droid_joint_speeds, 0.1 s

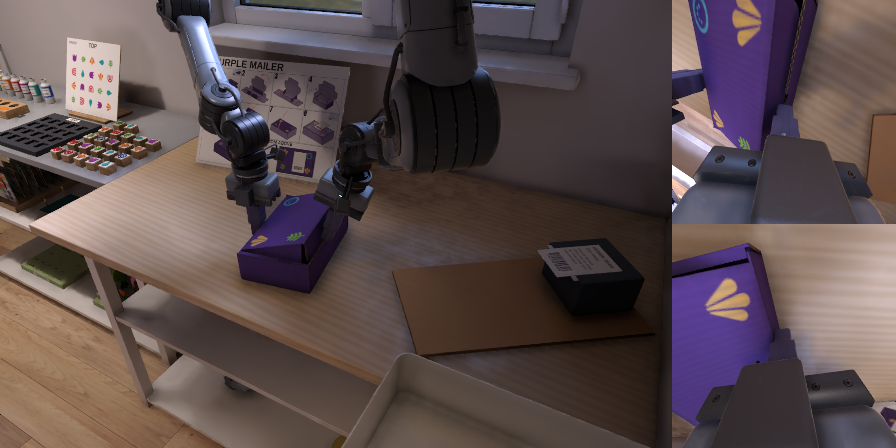R joints 6 32 -83 98 -22 -65 68, 106 -88 55, 0 0 -100, 59 -81 1, 0. L joints 13 29 -124 100 39 -53 -60, 16 44 78, 20 -27 -94, -55 76 -34, 0. Torso joints 756. Base. Camera 434 711 619, -45 -70 -55, -83 56 -3

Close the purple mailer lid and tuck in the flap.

[-0.26, 0.35, 0.87, 0.18, -0.97, 0.61, 0.06, 1.00, 0.00, -0.03, 0.02, -0.02, -0.02, 0.00, 0.01, 0.96, 0.000, 0.000, 0.000, 0.00]
